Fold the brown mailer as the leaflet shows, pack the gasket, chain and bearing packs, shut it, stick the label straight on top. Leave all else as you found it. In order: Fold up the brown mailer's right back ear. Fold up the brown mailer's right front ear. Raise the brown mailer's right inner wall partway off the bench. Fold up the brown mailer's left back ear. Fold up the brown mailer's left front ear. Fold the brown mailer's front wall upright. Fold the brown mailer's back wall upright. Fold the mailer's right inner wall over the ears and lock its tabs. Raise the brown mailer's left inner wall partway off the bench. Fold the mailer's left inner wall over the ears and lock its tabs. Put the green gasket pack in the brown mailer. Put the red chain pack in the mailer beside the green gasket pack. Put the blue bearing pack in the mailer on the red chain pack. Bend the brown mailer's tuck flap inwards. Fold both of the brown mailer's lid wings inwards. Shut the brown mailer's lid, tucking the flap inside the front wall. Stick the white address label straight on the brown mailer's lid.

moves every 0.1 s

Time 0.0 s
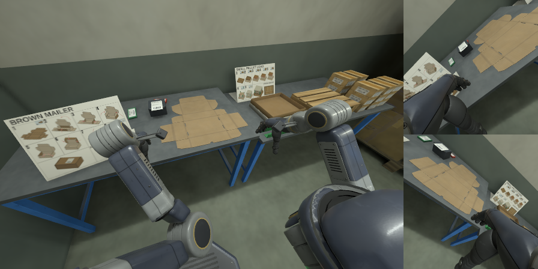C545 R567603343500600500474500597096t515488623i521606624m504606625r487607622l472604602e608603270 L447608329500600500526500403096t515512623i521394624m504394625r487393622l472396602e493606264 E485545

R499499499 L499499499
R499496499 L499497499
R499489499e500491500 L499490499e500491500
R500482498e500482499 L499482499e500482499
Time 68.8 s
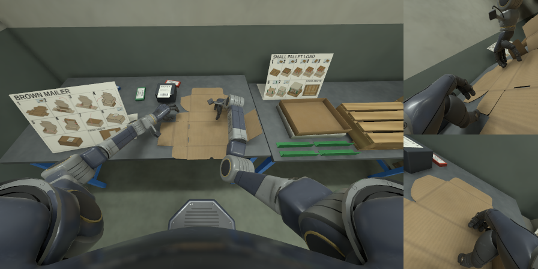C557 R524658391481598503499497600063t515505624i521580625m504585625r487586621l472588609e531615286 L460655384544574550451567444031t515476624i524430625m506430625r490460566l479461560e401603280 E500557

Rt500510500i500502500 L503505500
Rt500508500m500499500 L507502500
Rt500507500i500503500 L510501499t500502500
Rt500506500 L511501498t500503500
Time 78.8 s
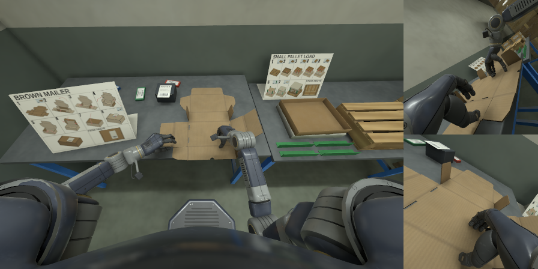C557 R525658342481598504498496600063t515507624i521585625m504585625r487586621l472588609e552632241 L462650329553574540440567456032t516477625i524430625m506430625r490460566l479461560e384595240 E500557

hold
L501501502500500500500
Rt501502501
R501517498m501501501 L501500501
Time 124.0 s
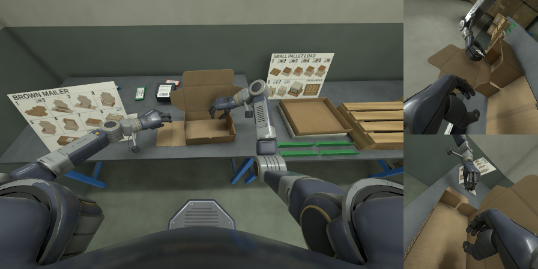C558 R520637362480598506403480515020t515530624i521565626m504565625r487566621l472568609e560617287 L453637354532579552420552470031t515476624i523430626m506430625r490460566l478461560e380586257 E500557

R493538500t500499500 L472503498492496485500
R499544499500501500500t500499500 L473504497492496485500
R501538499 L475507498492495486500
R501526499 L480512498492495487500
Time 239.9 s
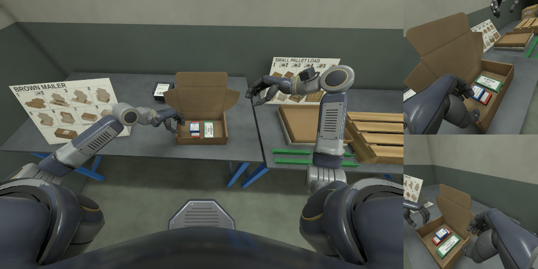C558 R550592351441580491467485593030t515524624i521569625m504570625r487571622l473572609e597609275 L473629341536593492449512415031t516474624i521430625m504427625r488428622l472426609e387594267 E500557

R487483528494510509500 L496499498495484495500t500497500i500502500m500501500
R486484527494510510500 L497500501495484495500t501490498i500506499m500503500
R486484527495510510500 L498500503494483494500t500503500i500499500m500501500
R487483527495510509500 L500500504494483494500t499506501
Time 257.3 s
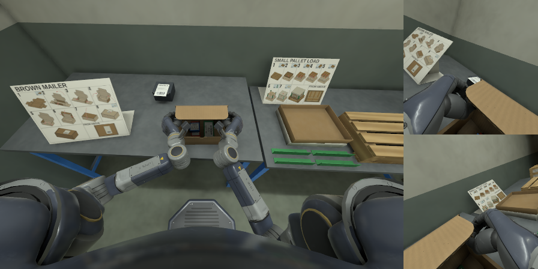C557 R529624352469544584587477544001t517543623i522562626m505556625r488554621l473555609e555631230 L473624352531544585587523456000t519455622i520436627m504443625r488446621l472445609e411619267 E500557

R503520491505494498500 L496520490504506502500
R501514495 L498513494
Rt498511495i499484494 L501507499499503501500
R498504500 L503504500
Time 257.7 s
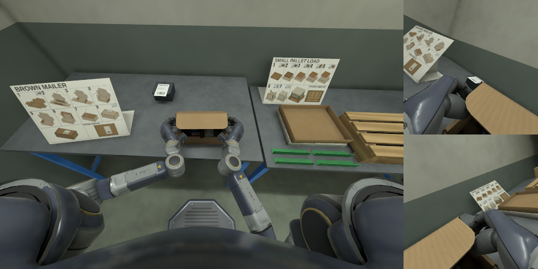C558 R530628349466540585584473547001t516542623i522560626m505555624r488554621l473555609e554629222 L472628349534540585585527454000t518456622i520438626m504444625r488446621l472445609e406616265 E500557

hold
Ri498486495m500498499 Lt500491496i500511497m500503499
Lt500497499i500504499m500501500
Ri499485495 Lt500501500i500499500m500499500r500499500l500499500
L503503499t500502500i500498500m500498500r500497500l500497500
L502503499t500502500i500498500m500497500l500497500
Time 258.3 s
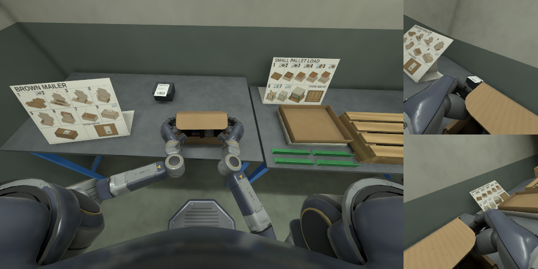C558 R530628349466540585584473547001t515541623i521560626m505554624r488554621l473555609e554629222 L472629349535540585584526453003t518457623i520435627m504442625r488444621l472444609e406616265 E500557

hold
Lt500503500i500498499m500497499r500497500l500497500
L501501499t499507501i500500499m500496500r500495500l500493500
Lt498508501m500497500r500495501l500493500
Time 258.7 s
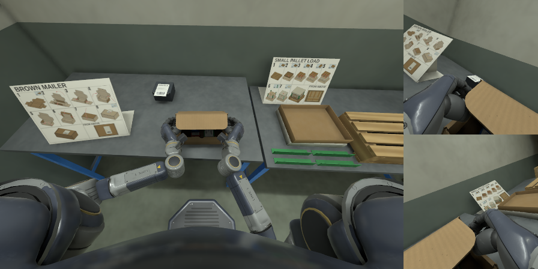C558 R530628349466540585584474547001t515541623i521559626m505554624r488554621l473555609e554629222 L472629349535541584584526452009t518460623i520433626m504439625r488441621l472441609e406616265 E500557

Lt498507501i500503499
Lt498508501i501500499m500497500r500496501l500495500
L500500499i501500499
L500500496t499505500i501499499m500497500r499496500l500497500
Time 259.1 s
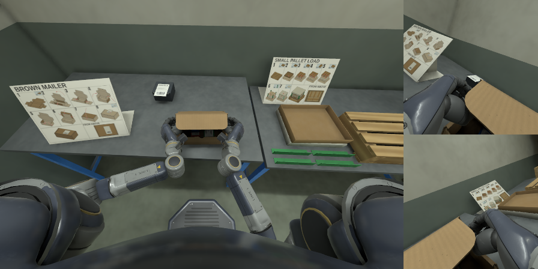C558 R530628349466540585584474547000t515541623i521559626m505554624r488554621l473555609e554629222 L472630348535541584584526452022t515471624i521432625m504435625r488435622l472432609e406616265 E500557

L499501487499501501500i500500499
L498501477497502501500t500503500i500499499m500498500r500497500l500498500
L496500473495503501500i500499500
Rt499513495i499485494 L493500474494504502500i500499501m500498500l500498500
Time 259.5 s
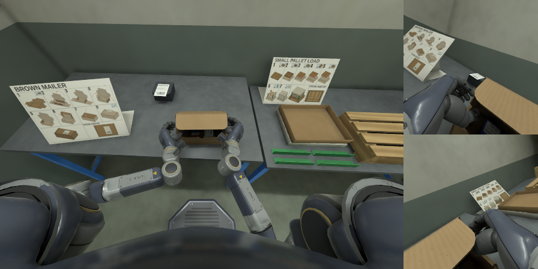C558 R530628349465540585584474547000t515541623i521559626m505554624r488554621l473555609e554629222 L472630341536544582583526450027t515474624i521431624m504433625r487432622l472430609e402613263 E500557

L484497483491507503500i500501501r500499500
L476493492488510504500t500502500i500501500m500498500r500499500l500498500e461459497
L472492496487512504500r500499500e460451491
L472491498487512504500t500502500i500498500m500498500r500498500l500498500e465453480
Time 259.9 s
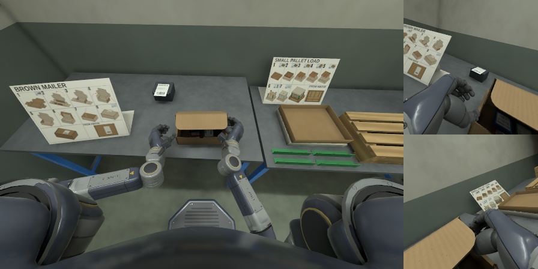C558 R530628349465540585584474547000t516541623i522559625m505554624r488554621l473555609e554629222 L463629335544559567573520434030t515476624i521431625m504431625r488431622l472428609e387597260 E500557

L476487502487512505500e471451485
L482483506488512506500t500503500i500497500m500497500r500497500l500497500e476442501
L487479510490513508500m500498500e484434514
L491477514491513509500t500503500i500497500m500497500r500497500l500497500e492429521
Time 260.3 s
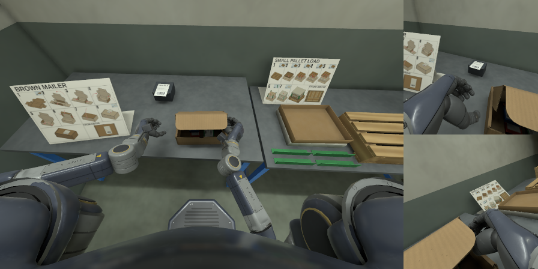C558 R530629349465540585584474547000t516541623i522559625m505554624r488554621l473555609e554629222 L454622337549574546557513419035t515478624i521428625m504428625r488427622l472425609e376572259 E500557

L493476515491513510500
L495477514492512509500
L497484509496507505500e505466505
L499494503499502502500e498507495
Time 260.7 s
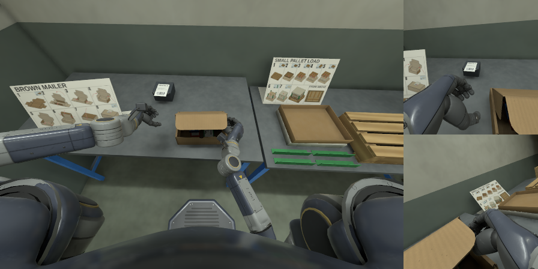C558 R530629349465540585584474547000t516541623i522559625m505553624r488554621l473555609e554629222 L452614342545584530542510410039t515480624i521426625m504426625r488426622l472424609e377546265 E500557

Le494524491
Le494527490
L499496502499502501500t500502500i500499500m500499500r500498500l500498500e498514494
L497488508495507505500e504470506
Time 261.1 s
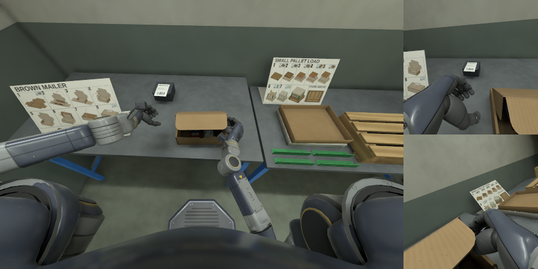C558 R530629349465540585584474547000t516541623i522559625m505553624r488554621l473555609e554629222 L451613343545585529540509409039t515480624i521426625m504426625r488425622l472423609e375555262 E500557

L497482511494509507500m500499500e509451512
L499487507496506505500e504481505
L500496501499502501500e497515497
Le496528495
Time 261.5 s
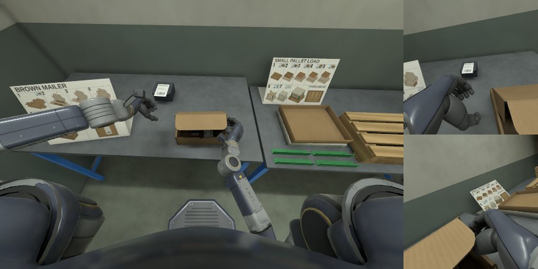C558 R530629349465540585584474547000t516541623i522559625m505553624r488554621l473555609e554629222 L450609345541589519531506405042t515482624i522425625m504425625r488424622l472422609e376547264 E500557

Le496529495
L501497501499502502500t500502500i499498500m500498500r500499500l501498500e499519500
L502490507495507506500e504486511
L509484510493511508500t500504500i500496500m500496500r500497500l500497500
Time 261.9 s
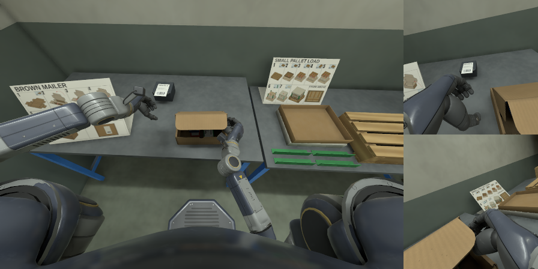C558 R530629349465540585584474547000t516541623i522559625m505553624r488554621l473555609e554630222 L450608346540590517529505404043t515482624i521424625m504424625r488423622l473421609e377551265 E500557

L522482509494512507500
L535487504496511506500t501504500i500496500m500497500r500496500l500497500e516487534
L545493498497509504500m500498500e518510540
L551498495498507503500t500503500i500497500m500497500r500496500l500497500e522514543
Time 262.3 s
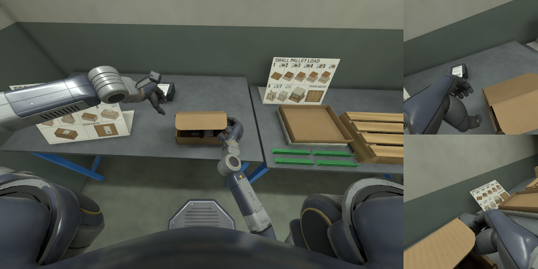C558 R530629349465540585584474547000t516541623i522559625m505553624r488554621l473555609e554629222 L464602348531595502510498401052t515487624i521419625m504420625r488419622l472417609e383545279 E500557

L553500494498507503500e527505543
L554500494498507503500t500504500i500497500m500496500r500497500l500497500e533498542
L554500494499507502500t500503500e538495539
L553500494499507502500t500504500i500496500m500496500r500497500l500497500e539495535
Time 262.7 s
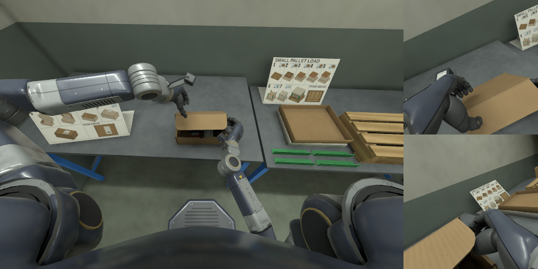C558 R530629349465540585584474547000t516541623i522559625m505553624r488554621l473555609e554629221 L487602346527596496499496400060t515491624i521416625m504415625r488416622l472413609e398545298 E500557

L552501494498507503500e543498533
L547505494498507502500r500497500l500498500e541501527
L532512496499505501500
L517518498
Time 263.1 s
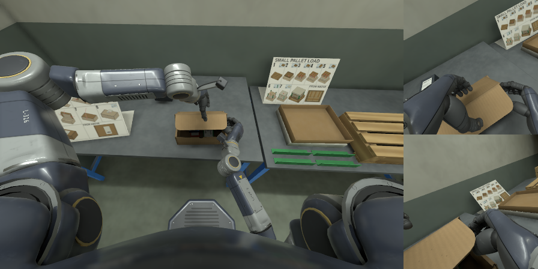C558 R529629349465540585584474547000t516541623i522559625m505553624r488554621l473555609e553629221 L506605343523597491490493401065t515493624i521413625m504413625r487412622l472411609e413546309 E500557

L506521499
L500518499
L499509499
L500502499
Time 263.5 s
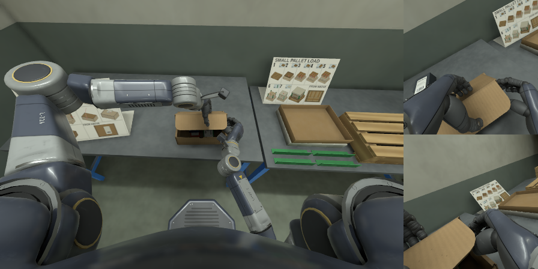C558 R530629349465540585584474547000t516541623i522559625m505553624r488554621l473555609e554629221 L508612343524597491490493401065t515493624i521413625m504413625r487412622l472412610e415550310 E500557

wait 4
L499499499
hold
hold
Rt499511496i498487495 L500499499
Rt500505499i499495499
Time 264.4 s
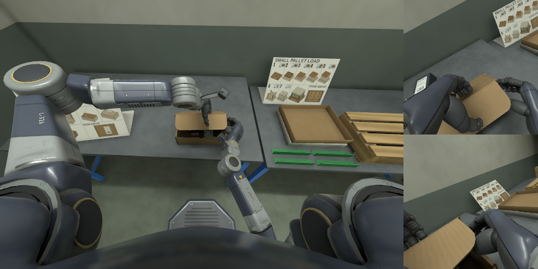C558 R530629349465540585584474547000t516541623i521559625m505553624r488554621l473555609e554629221 L508612343524597491490493401065t515493624i521413625m504413625r487412622l472412610e415550310 E500557

Rt500499500i501500500m500501500r500501500
R500502498t500498500i501502500m500502500r500502500l500502500
Rt499498500i500502500m500503500r500503500l500503500
hold
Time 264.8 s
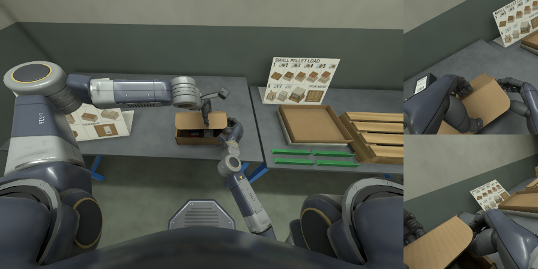C558 R530629348465541584584474548005t516539624i522562626m505555624r488556621l473556609e554629221 L508612343524597491490493401065t515493624i521413625m504413625r487412622l472412610e415550310 E500557

Rt500498499i500501499m500502500r500502500l500502500
R500500499t500497500i500503499m500503500r500503500l500503500
R500500498t500497500l500503500
Rt500496501i500501501m500503501r500504500l500505500
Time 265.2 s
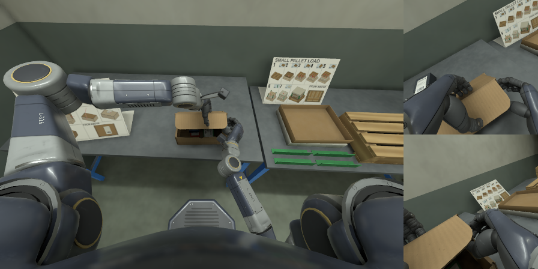C558 R530629348465541584584474548010t516536623i522564625m505559623r488559621l473560609e554629221 L508612343524597491490493401065t515493624i521413625m504413625r487412622l472412610e415550310 E500557

Rt500494500m500505501r500506501l500507500
Rt499494500i500501500m500506501r500506501l500507500 Lm501500500
R500500497t499496501i499500500m499504501r500503501l499504500
R501500488499498499500t499496501i499502500m499504501r500503500l499503500
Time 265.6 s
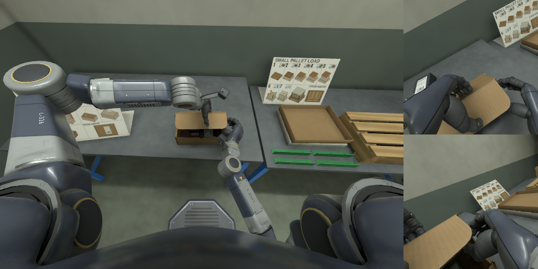C558 R530630347465541584583474548021t515529624i521565626m504565625r488565622l473568609e554629220 L508612343524597491490493401065t515493624i521413625m505412625r487412622l472412610e415550310 E500557

R503501477497497499500i500502500r500503500l500502500
R505501472495496499500t500497500i500503500m500503500r500503500l500503500
R507500473494495498500i500501500m500501500r500501500l500501500 Lm499501500
R513498482492493497500t500498500i500502500m500502500r500501500l500502500
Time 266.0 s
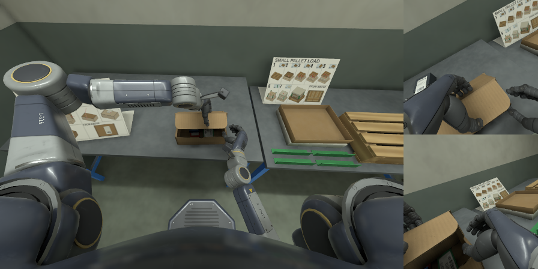C558 R532630336460549577579476556027t515526624i521567626m504568625r488568622l473570609e553624208 L508612343524597491490493401065t515493624i521413625m504412625r487412622l472412610e415550310 E500557

R520496492490492497500r500501500e517497496
R522493497490491497500t500498500i500502500m500502500r500502500l500502500e528502507
R522492500489489497500e527505514
R522493502488489496500t500497500i500502500m500502500r500503500l500502500
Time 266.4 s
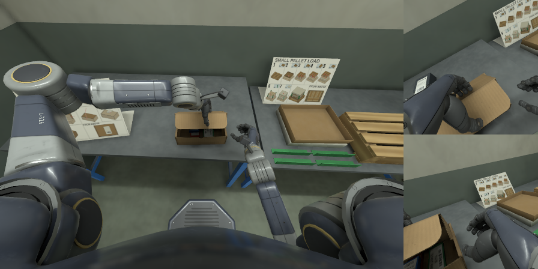C558 R542628335452563562569483571031t515524624i521569626m504570625r488570622l473572609e562624209 L507612343524597491490493401065t515493624i521413625m504413625r487412622l472412610e415550310 E500557

R519494506490488496500i500502500m500502500l500502500
R516495510492487497500t500498500i500503500m500502500r500502500l500502500
R512496516494486498500t500496500i500504500m500504500r500504500l500504500
R509497520495485498500t500498500i500502500m500502500r500502500l500503500
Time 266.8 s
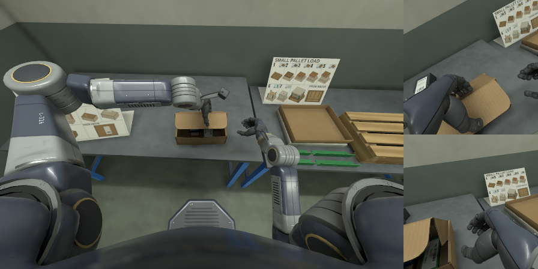C558 R548627340444571543552489585038t514520624i521574626m504573625r488574622l473576609e560629223 L508612343524597491490493401065t515493624i521413625m504412625r487412622l472412610e415550310 E500557

R507498522496485498500t501495500i500505500m500505500r500505500l500505500 Lm501502500
R506498523496485499500t501497500i500502500m500502500r500502500l500502500
R506498523496485499500t500494500i500506500m500506500r500506500l500506500 Lm500502501
R506498523497485498500t500498500i500502500m500502500r500502500l500502500
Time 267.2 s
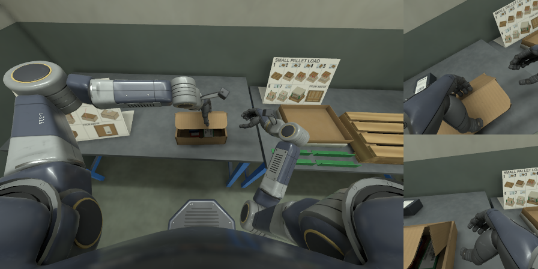C558 R550626350437574525531494595048t515516624i521578626m504578626r488579622l473581609e546632249 L508612343524597491490493401065t515493624i521413625m504413626r487412622l472412610e415550310 E500557

R505499523497486498500t500494500i500506500m500506500r500506500l500506500e483486560
R504499522496486498500t500498500i500502500m500502500r500502500l500502500
R501500521496485498500t500493500i500506500m500506500r500506500l500505500 Lm500501500
R499502521497485498500t500497500i500502500m500502500r500502500l500502500
